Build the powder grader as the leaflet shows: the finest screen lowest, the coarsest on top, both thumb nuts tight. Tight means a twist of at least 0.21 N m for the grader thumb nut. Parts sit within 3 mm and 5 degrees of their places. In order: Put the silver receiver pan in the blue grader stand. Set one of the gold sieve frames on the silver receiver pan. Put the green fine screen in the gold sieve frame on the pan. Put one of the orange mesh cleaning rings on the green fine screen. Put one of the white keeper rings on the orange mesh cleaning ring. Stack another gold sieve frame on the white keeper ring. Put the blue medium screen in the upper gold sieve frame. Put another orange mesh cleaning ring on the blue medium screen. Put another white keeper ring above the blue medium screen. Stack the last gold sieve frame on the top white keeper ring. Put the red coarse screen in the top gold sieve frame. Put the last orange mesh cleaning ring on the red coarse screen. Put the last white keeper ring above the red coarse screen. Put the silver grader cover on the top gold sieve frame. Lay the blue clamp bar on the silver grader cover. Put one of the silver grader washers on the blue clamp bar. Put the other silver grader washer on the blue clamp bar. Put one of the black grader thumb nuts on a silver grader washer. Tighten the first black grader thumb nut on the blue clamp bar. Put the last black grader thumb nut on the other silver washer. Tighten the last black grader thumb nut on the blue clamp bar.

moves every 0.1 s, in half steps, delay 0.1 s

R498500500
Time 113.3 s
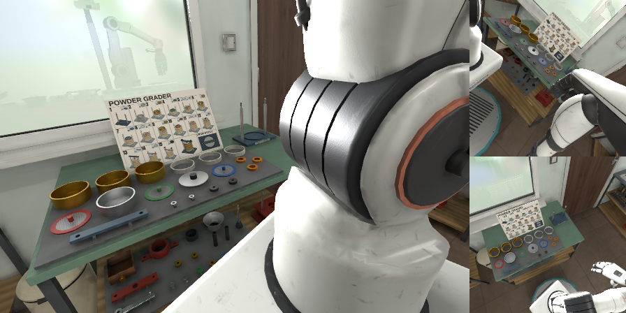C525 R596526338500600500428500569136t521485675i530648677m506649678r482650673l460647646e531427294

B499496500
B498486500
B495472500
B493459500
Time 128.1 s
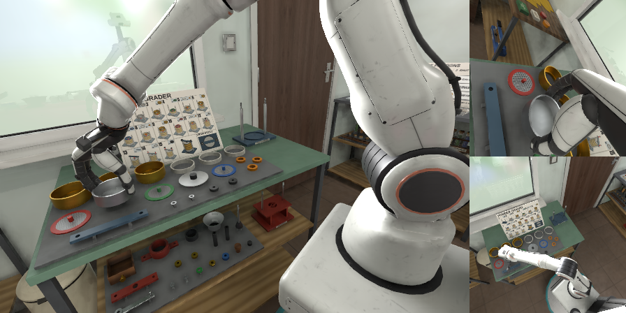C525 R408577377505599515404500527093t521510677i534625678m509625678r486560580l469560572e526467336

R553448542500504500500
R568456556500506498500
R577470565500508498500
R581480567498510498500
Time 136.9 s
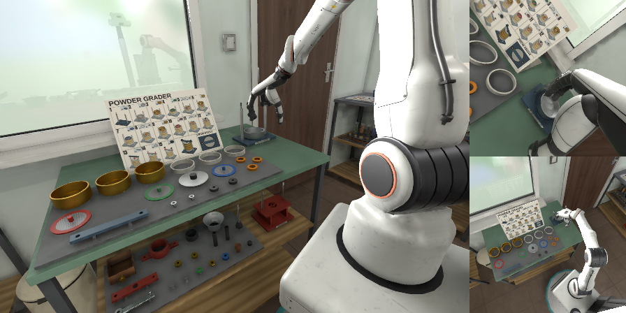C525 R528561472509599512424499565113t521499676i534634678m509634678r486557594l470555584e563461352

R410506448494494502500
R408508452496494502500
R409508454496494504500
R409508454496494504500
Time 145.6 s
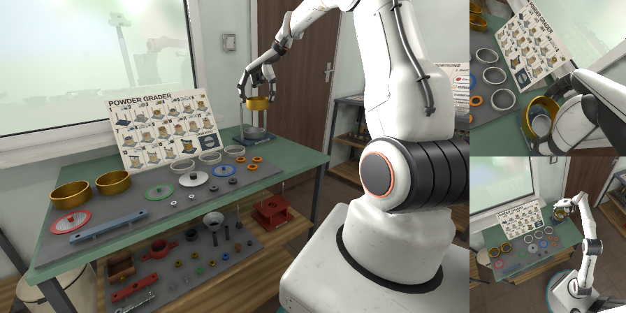C525 R523542483500600499408500539094t521510677i534625678m509626678r486560580l469560573e563472373

R502564550
R484570543
R477570538
R473568534504500500500
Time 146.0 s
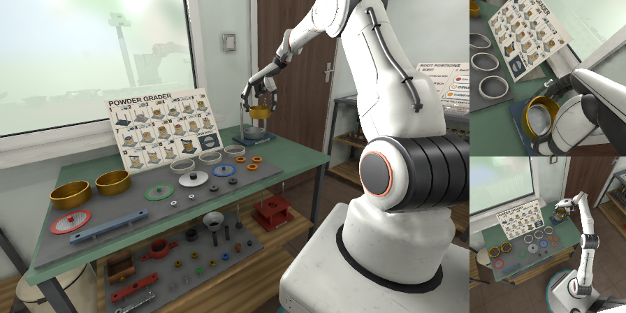C525 R525556495500600498408501539094t521510677i534625678m509626678r486560580l469560573e563482386

R473564534
R478550526
R485532517
R491512507
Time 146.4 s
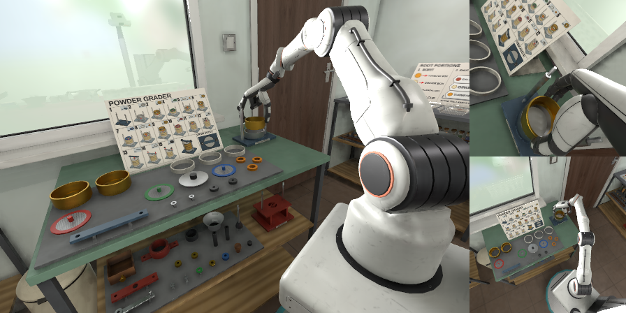C525 R520570502501600498408501538094t521510677i534625678m509626678r486560580l469560573e561492394

R496500500502500500500
hold
hold
hold
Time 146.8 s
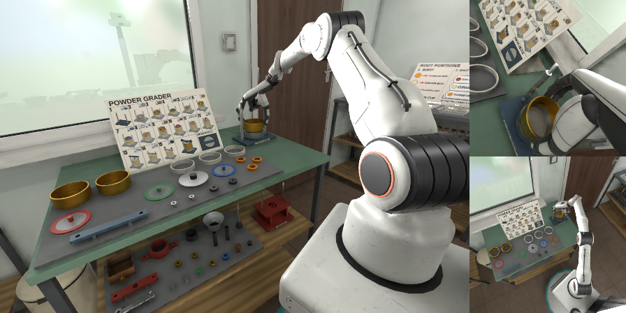C525 R519572503501600499408501538094t521510677i534625678m509626678r486560580l469560573e560493395

hold
R498496496
R496496496
hold
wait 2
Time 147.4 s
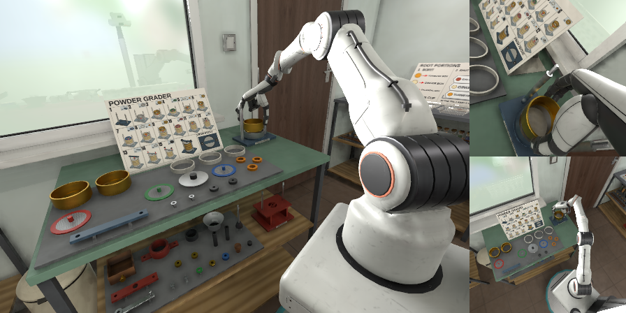C525 R518572503500600499408501538094t521510677i534625678m509626678r486560580l469560573e560493394

R502498498
R504502498
R504506498
R500508498
R498508498
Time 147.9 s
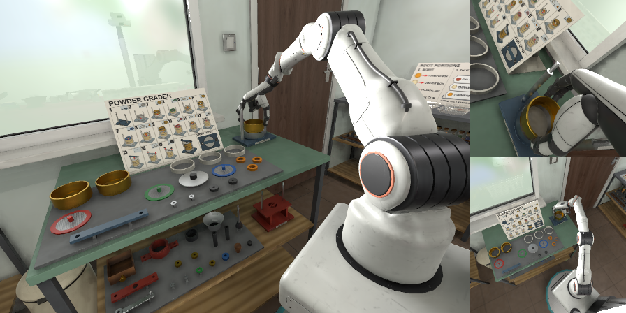C525 R519573503500600499408501539094t521510677i534625678m509626678r486560580l469560573e560493395

R498508498
R500506498
hold
hold
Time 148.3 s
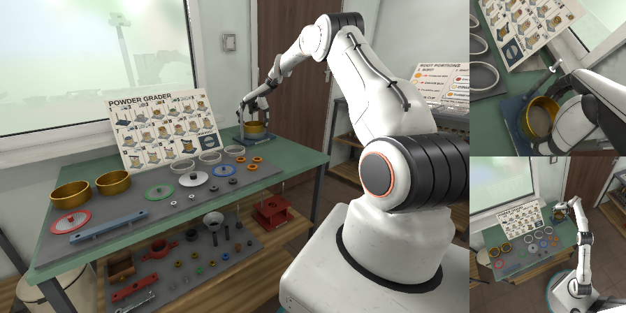C525 R519575504500600499408500539094t521510677i534625678m509626678r486560580l469560573e560493395

Rt501520499i498490500m500489499
Rt500507500i499497500m500496500
Rt500499500i500501500m500501500
Rt500499500m500501500
Rt500499500i500502500m500502500
Rt500498500i500502500m500502500
Rt500493500i500506500m500506500r500499502l500499502
Ri500504500m500505500r501496504l500500504
Rt500496500i500502500m500501500r500498508l500498505
Ri500499500r500499506l501497508
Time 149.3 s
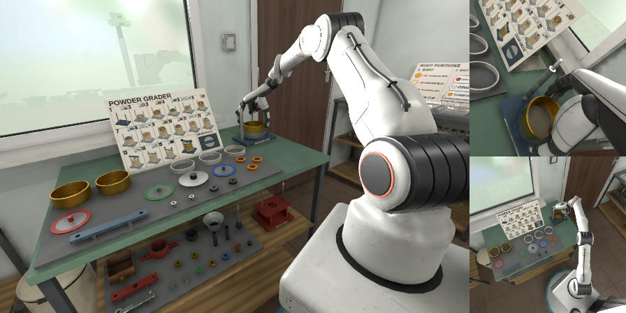C525 R519575504500600499408501539108t521502677i534632678m509633678r486558582l468559575e560493395

Rr500500504l502497505
Rr500500503l501498504
R500494498r500500503l501500502
R500482498r500500503l500500503
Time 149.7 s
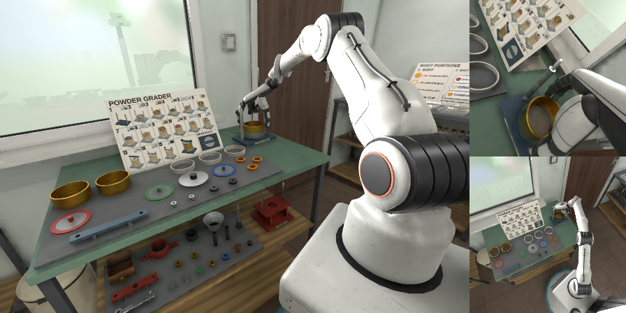C525 R519575504500600499408501539108t521501676i534631678m509631678r486557589l470556582e560493395

R500464498t500503500i500497500m500497500r500500504
R500444498t500509500i500491500m500491500
R498430496t500513500i500488500m500488500
R493416491t500512500i500488500m500488500
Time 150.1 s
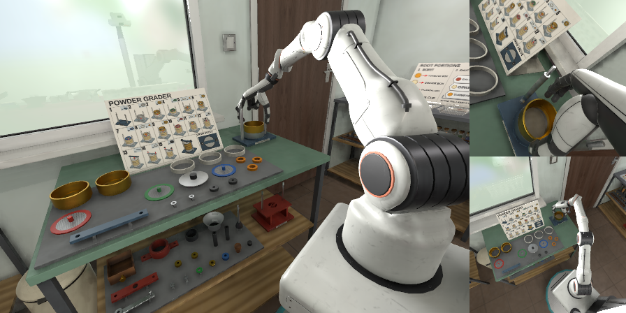C525 R519568504500600500408500538101t521505677i534627678m509627678r486557593l469556585e560492394

R483410483500502500500t500511500i500488500m500488500
R459438461502504500500t500510500i500488500m500488500
R437476439502506500500t500510500i500488500m500488500
R426500426500508498500t500509500i500488500m500488500
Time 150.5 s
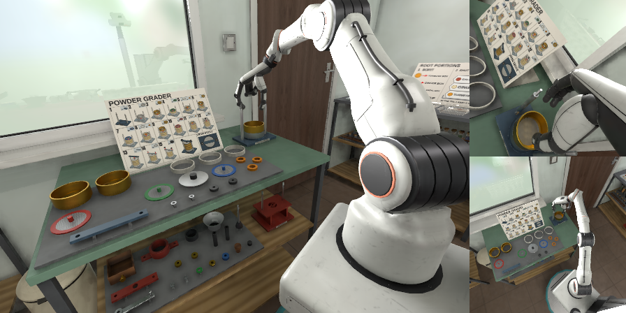C525 R514552499500600500408500540069t521520677i534610678m509611678r486557594l469556585e559486389

R426506426502508498500t500509500i500488500m500488500
R426508426502508500500t500509500i500489500m500488500
R424510424502508500500t500510500i500495500m500495500
R426510426502508500500t500510500i500496500m500496500
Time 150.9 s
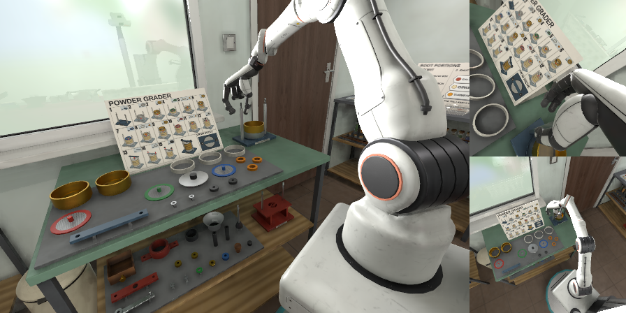C525 R498554484501600501411500546042t521532677i534595678m509595678r486557594l469556585e554474374

R428510424502508500500t500504499i499496499m500497499r500500499l501500499
R430508420502508500500t500501500i500498500m500498500r499500500l501500500
R432508418502508502500t500501500
R435508416502508502500t501510498i499496499m500496499r500500498l500500498
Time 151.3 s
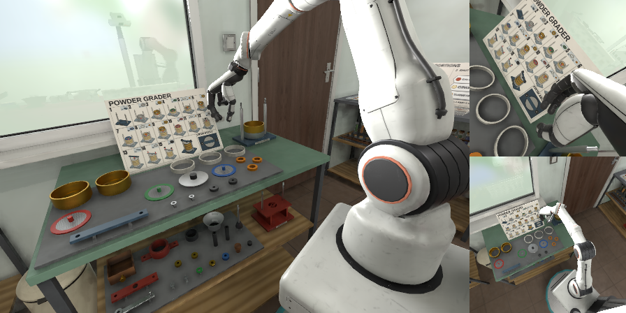C525 R482556468501600503414500552029t521539676i533590678m509591677r486557593l470556584e550467362

R437510417502508500500t500501500i500501500m500501500r501500500l500499500
R439510415502506500500t500500501m500501500r500500501
R441510413502506500500l500500501
R447508411502508500500
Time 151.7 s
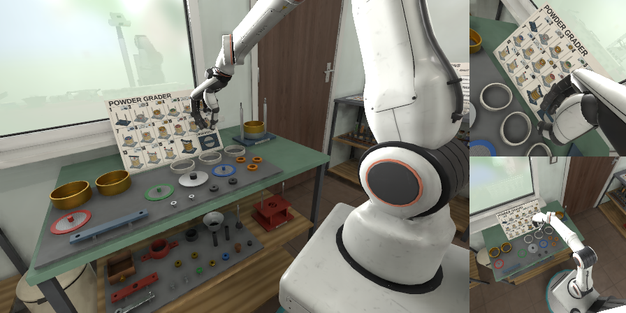C525 R467559449501600504418499557027t521542676i534591678m509590677r486557593l470555584e549463350

R447508407500508500500
R449508410500506500500l501500500
R449510408500506500500
R452510406500508500500
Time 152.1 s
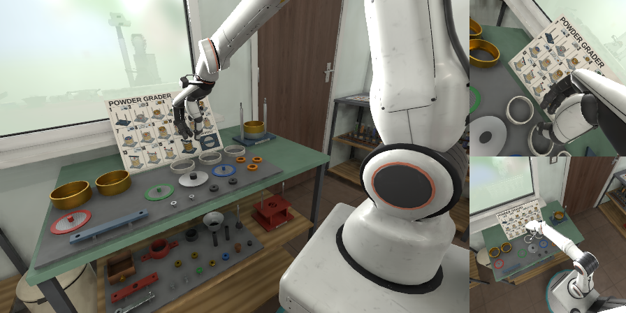C525 R455562430502600506421498562027t521542677i534591678m509591677r486557594l469555585e549460341

R452510406500508500500
R451514408500506500500
R451522410500506500500
R457536418500506500500
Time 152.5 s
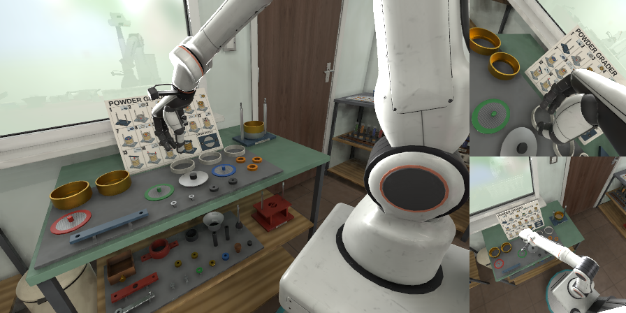C525 R444564410503600507425497566027t521542677i534591678m509591677r486557594l470555585e548459335

R462550429500504500500
R469560443
R477562458498502502500
R486552473
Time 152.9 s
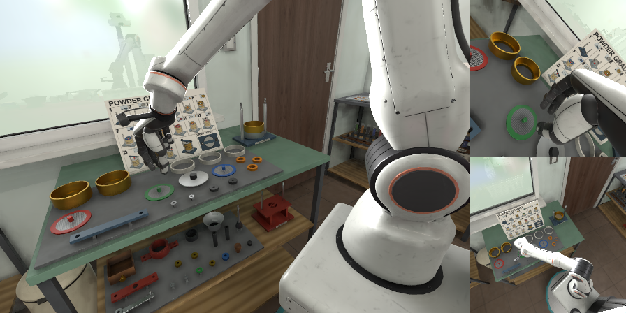C525 R435575395504600508427497569027t522542677i534591678m509591677r486557594l470555585e542461334

R493536485
R498516494
hold
R502498500
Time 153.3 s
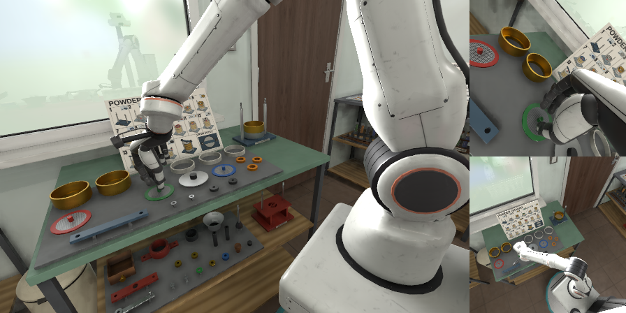C525 R433583391503600507428497569027t522542677i534591678m509591677r486557594l470555585e537462335

hold
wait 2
R504498502
R506498502
hold
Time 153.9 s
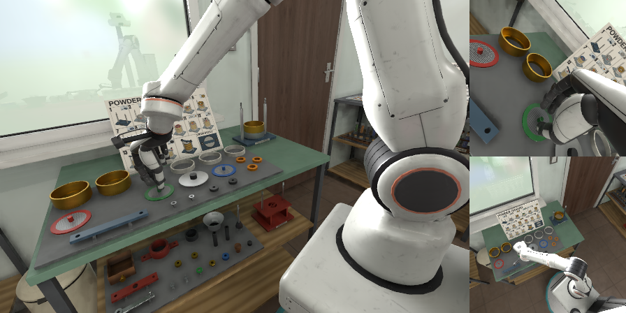C525 R433584391503600507428497569027t522542677i534591678m509591677r486557594l470555585e537462335

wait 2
R502500500
R502504500
R502508500
R502510500
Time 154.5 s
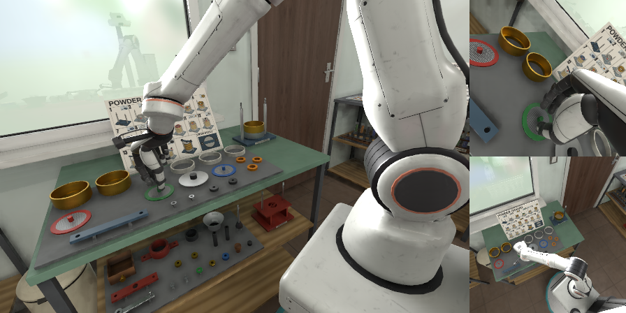C525 R433584391503600507428497569027t522542677i534591678m509591677r486557594l470555585e537462335

R502510500
R504510500
R504508500
R502508500
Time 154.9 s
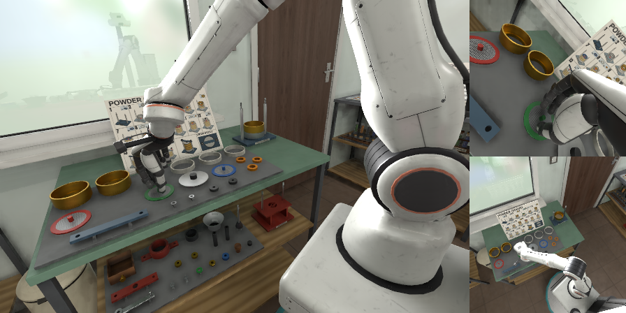C525 R433587391503600507428497569027t522542677i534591678m509591677r486557594l470555585e535463336

R502508502
R502508500
R502498500
hold
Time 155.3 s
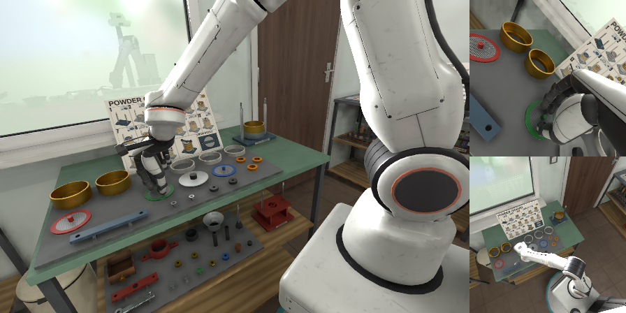C525 R433588391503600507428497569027t521542677i534591678m509591677r486557594l470555585e534463336

Rt500499500
hold
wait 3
Rt500503500i500497500m500498501
Rt500505500i500495500m500496501
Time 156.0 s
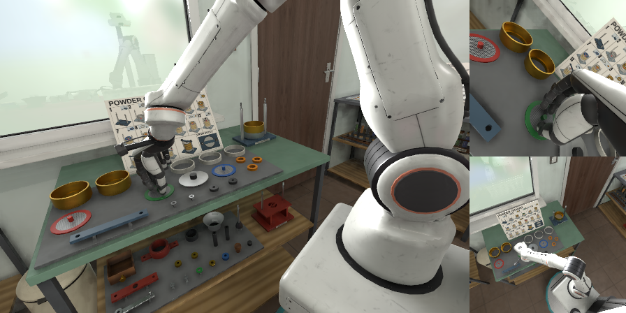C525 R433588392503600507428497569027t521542677i534591678m509591678r486557594l470555585e535463336

Rt500506500i500495500m500495500
Rt500505500i500495500m500494500
Rt500505500i500495500m500494500
Rt500505500i500495500m500494500
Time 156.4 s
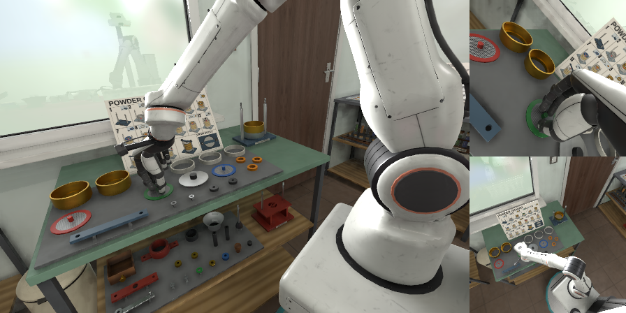C525 R433588392503600507428497569015t521548677i534585678m509584678r486557594l470555585e535463336

Rt500505500i500495500m500500499
Rt500505500i500495500
Rt500505500i500494500m500503500
Rt500505500i500494500
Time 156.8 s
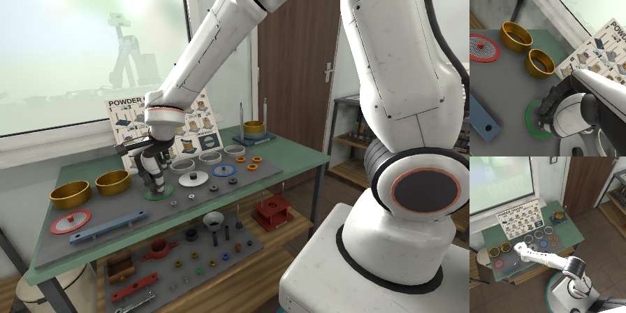C525 R433588392503600507428497569005t522554677i534578678m509583678r486557594l470555585e535463336

Rt500502499i499498499m500499500
Rt500503498i499499499m500498499r500501497l500501497
Rm500497499r500500496l501500496
Rt500504499i500498499m500497499r500500496l501500496
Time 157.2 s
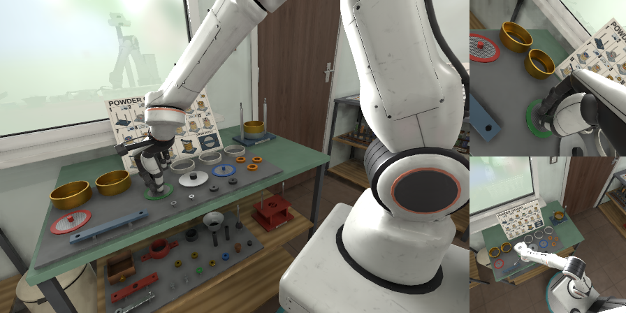C525 R433588392503600507428497569001t521557676i533575678m509583678r486557592l470556583e535463336

Ri500498500r500501496l500501497
R502492500i500499500
R502484500r500501497l500501498
R502474500m500497499
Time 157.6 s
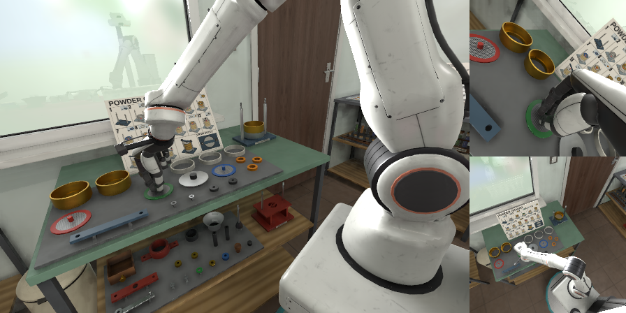C525 R433587392503600507428497569000t521557676i534575678m509583678r486558588l469557579e535463336

R502470500
R502470500
R502474500
R502482500
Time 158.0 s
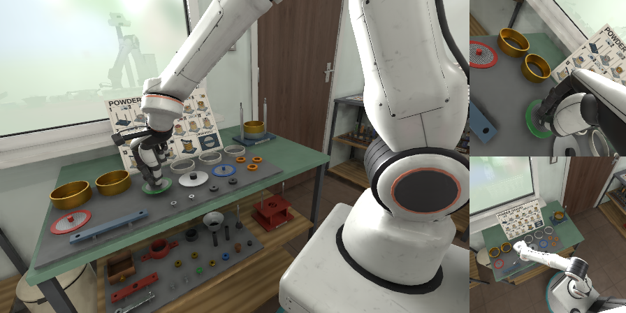C525 R433581392503600507428497569000t521557676i534575678m509583678r486558586l469557578e538462335

hold
hold
R511490509
R526480522500498500500
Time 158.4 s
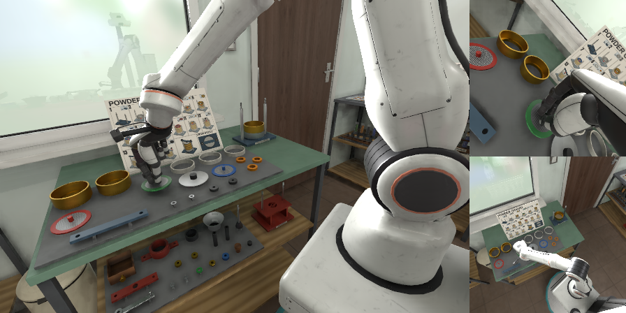C525 R433580392503600507428497569000t521557676i534575678m509583678r486558586l469557578e539462335

R549480542500496500500
R567484560500496500500
R576486571500494500500
R578486571500494500500
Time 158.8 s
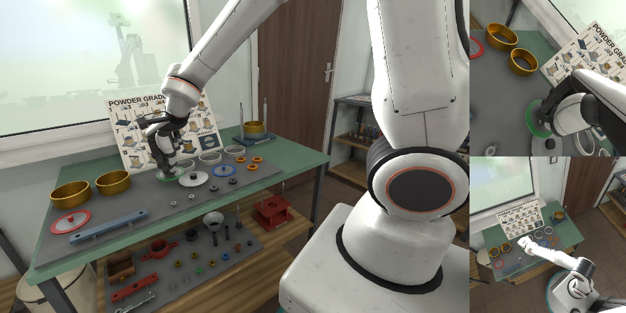C525 R445576402503600507426497567000t521557676i534575678m509583678r486558586l469557578e545460335

R577488569500494500500
R573488564
R569488562502496498500
R571490564502494498500
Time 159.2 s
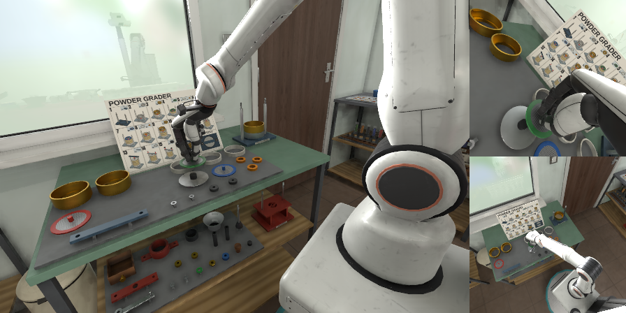C525 R460574416502600507423497564000t521557676i534575678m509583678r486558586l469557578e552458335

R573490566500494498500
R575488566500494498500
R579488569500494500500
R578488571500494500500
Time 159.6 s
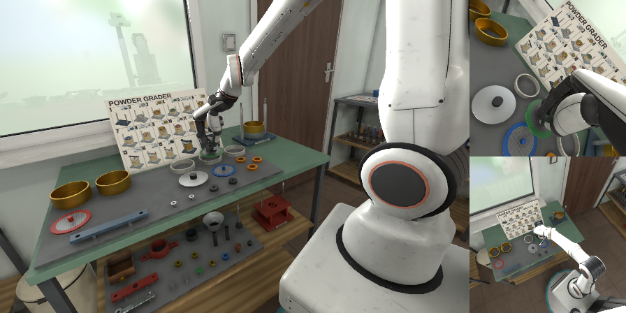C525 R476572430502600507420497560000t521557676i534575678m509583678r486558586l469557578e556458337

R582488573502494498500
R582490571502494498500
R582490571500494498500
R580490571500494498500
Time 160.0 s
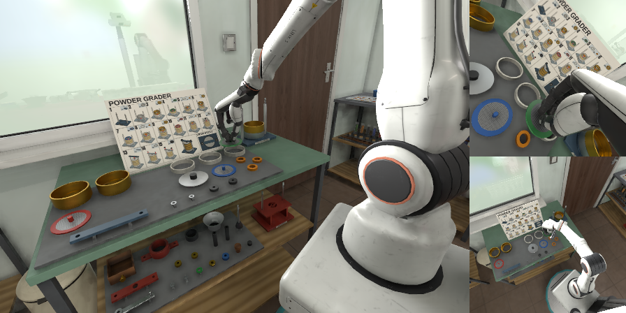C525 R494569446501600507417497556000t521557676i534575678m509583678r486558586l469557578e558459342

R580488573500494498500
R580488573500494498500
R578488573500494500500
R576490573500494500500
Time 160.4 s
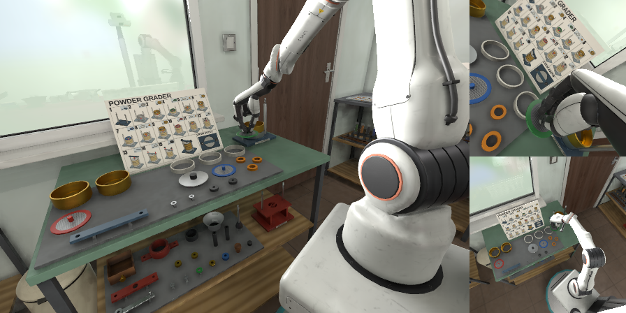C525 R511567462501600507414497552000t521557676i534575678m509583678r486558586l469557578e560462352

R568492580502494498500
R553494587502494498500
R531498591
R511502587500498500500
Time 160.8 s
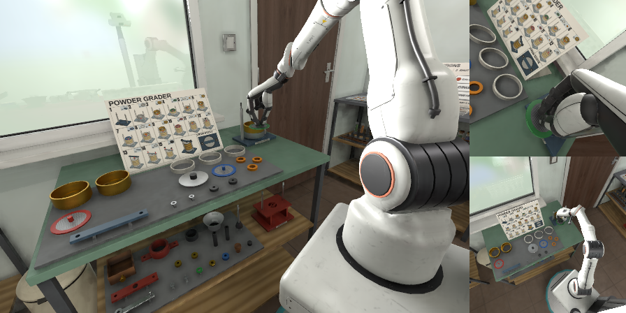C525 R525565480501600507412497547000t521557676i534575678m509583678r486558586l469557578e563468366

R491504584
R477504580
R471504562504500500500
R477504538
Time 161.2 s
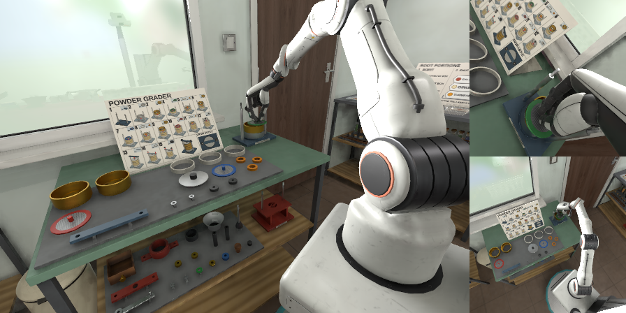C525 R522567499501600506411498546000t521557676i534575678m509583678r486558586l469557578e562480383

R484500519504500500500
hold
R496496498
hold
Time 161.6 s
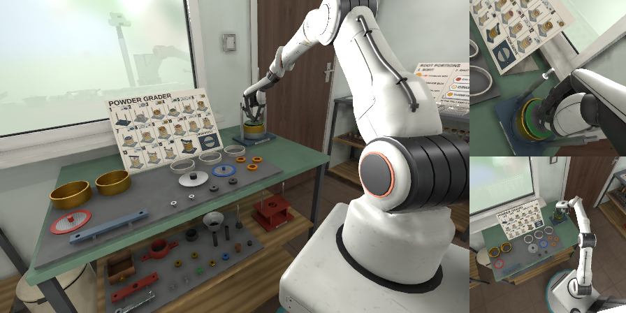C525 R520567503501600507411498546000t521557676i534575678m509583678r486558586l469557578e560485388

hold
hold
R498498496
hold
R498496496
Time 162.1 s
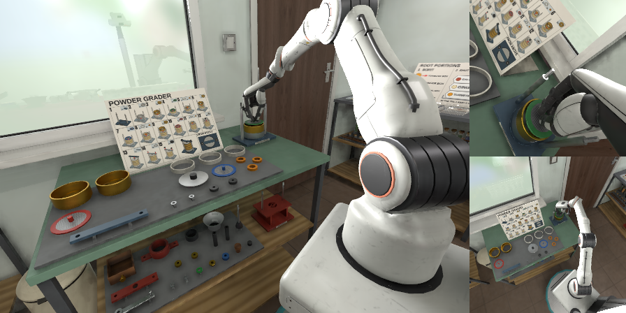C525 R520567503501600507411497546000t521557676i534575678m509583678r486558586l469557578e560484387

hold
hold
hold
R500498496
R500502496
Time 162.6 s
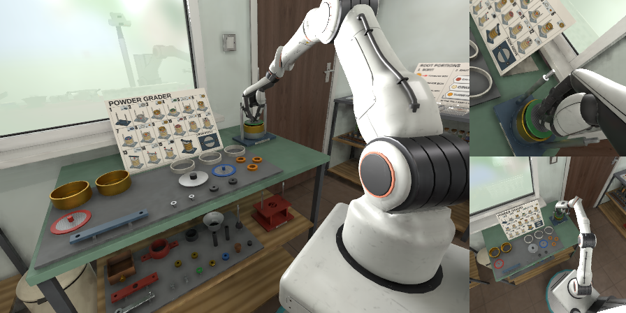C525 R519567503501600507411497546000t521557676i534575678m509583678r486558586l469557578e560484387

R500506496500498502500
R500508498
R502510498500500500500
R500510498
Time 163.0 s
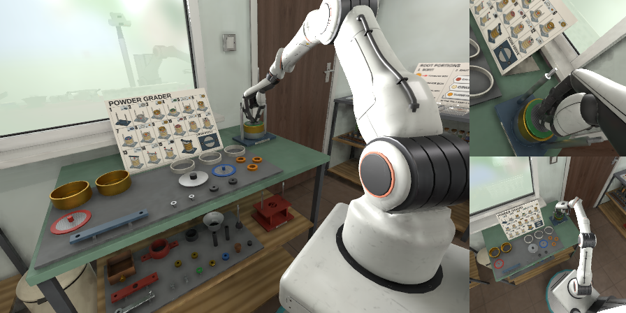C525 R519569503500600507411497546000t521557676i534575678m509583678r486558586l469557578e560484387

R500508498
R500508498
R500508496
R500508496
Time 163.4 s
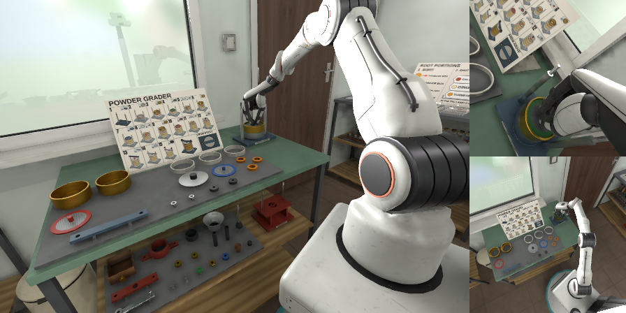C525 R519571503500600507411497546000t521557676i534575678m509583678r486558586l469557578e560485388

R498508498
R500508498
R500508498
R500506498
